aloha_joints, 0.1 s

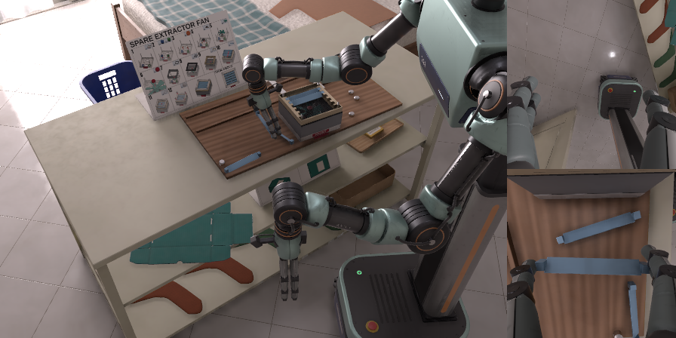R joints 26 12 66 6 -102 -120, 511 -355 84, -17 -7 -98, -42 91 1, 126, tips 0 -78 144, 12 70 148, -12 80 144. L joints 21 14 94 15 -115 91, 512 318 193, 0 0 -100, 0 -100 0, 126, tips 0 75 145, 12 -74 147, -12 -74 147. Torso joints 853. Base. Camera 608 982 1214, -3 -70 -71, -100 6 -2
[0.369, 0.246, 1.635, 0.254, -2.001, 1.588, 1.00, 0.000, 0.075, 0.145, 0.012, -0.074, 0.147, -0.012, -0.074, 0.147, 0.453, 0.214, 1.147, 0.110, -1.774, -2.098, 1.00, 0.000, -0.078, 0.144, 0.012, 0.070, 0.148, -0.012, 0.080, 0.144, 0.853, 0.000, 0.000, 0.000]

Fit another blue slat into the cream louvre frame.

[0.368, 0.246, 1.637, 0.254, -2.002, 1.589, 1.00, 0.000, 0.075, 0.145, 0.012, -0.074, 0.147, -0.012, -0.074, 0.147, 0.436, 0.270, 1.275, 0.215, -1.904, -1.807, 0.96, 0.000, -0.070, 0.147, 0.012, 0.070, 0.148, -0.012, 0.069, 0.148, 0.853, 0.000, 0.000, 0.000]
